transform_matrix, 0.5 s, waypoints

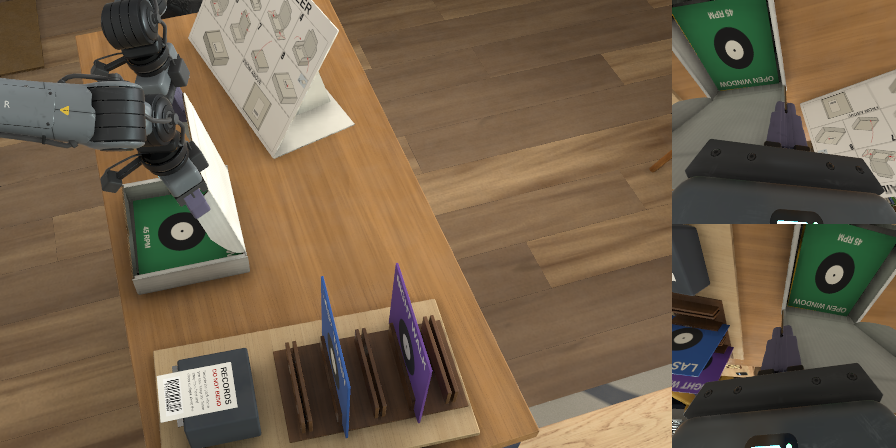R 441 -202 211, 16 15 -98, -88 46 -7, 2. L 296 -48 210, 16 15 -98, -42 91 8, 2. Base. Camera 995 -760 1181, -29 52 -80, 87 49 1
right matrix: -0.439 -0.884 0.160 0.441 -0.875 0.461 0.150 -0.202 -0.206 -0.074 -0.976 0.211; gripper: 0.002
left matrix: -0.895 -0.417 0.159 0.296 -0.394 0.906 0.154 -0.048 -0.208 0.075 -0.975 0.210; gripper: 0.002
base: 0.000 0.000 0.000

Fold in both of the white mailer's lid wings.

right matrix: -0.734 -0.652 0.192 0.428 -0.626 0.758 0.180 -0.200 -0.263 0.012 -0.965 0.208; gripper: 0.000
left matrix: -0.663 -0.723 0.194 0.297 -0.699 0.691 0.186 -0.061 -0.268 -0.012 -0.963 0.207; gripper: 0.000
base: 0.001 0.000 0.000
